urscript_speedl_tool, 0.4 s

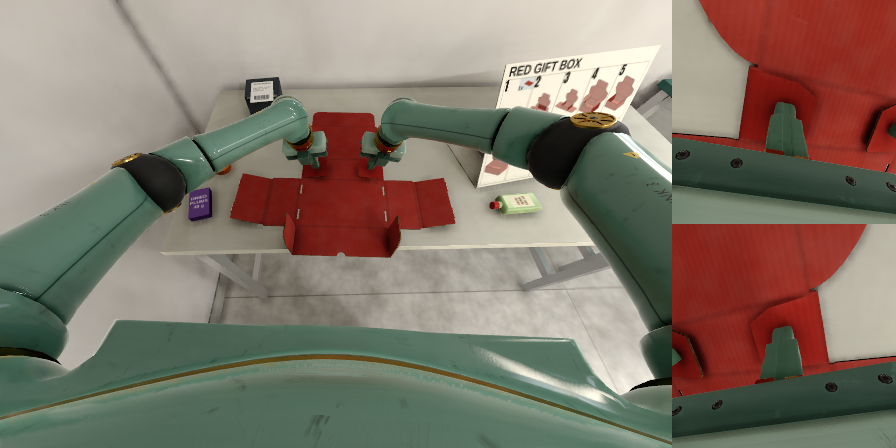R 107 513 485, -16 95 27, 98 18 -3, 0. L -64 514 489, 18 95 25, 98 -18 -3, 0. Base. Camera 537, 0 88 48, 100 0 0

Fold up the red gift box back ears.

speedl(in_tool([0.039, 0.069, -0.143, -0.17, 0.01, -0.05]), a=5) # right
rq_move(254) # right
speedl(in_tool([0.038, -0.070, -0.144, 0.17, 0.01, 0.05]), a=5) # left
rq_move(255) # left
set_base([0.000, 0.000, 0.000])
